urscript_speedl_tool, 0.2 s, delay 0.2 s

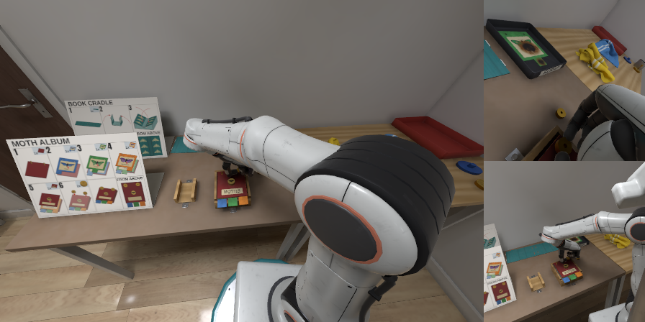R -9 534 465, 0 100 1, 92 0 39, 7, tips 25 47 153, 25 88 155, 9 61 99, -14 57 89, -30 56 80. Base. Camera 594, 0 70 71, 100 0 0

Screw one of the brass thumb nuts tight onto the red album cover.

speedl(in_tool([0.001, -0.006, 0.000, 0.01, 0.00, 2.08]), a=5)
rq_move(255)
set_thumb([0.002, 0.006, -0.002])
set_index([0.000, -0.006, 0.001])
set_middle([0.000, 0.000, -0.014])
set_ring([0.001, 0.002, -0.013])
set_little([-0.002, 0.004, -0.011])
set_base([0.000, 0.000, 0.00])
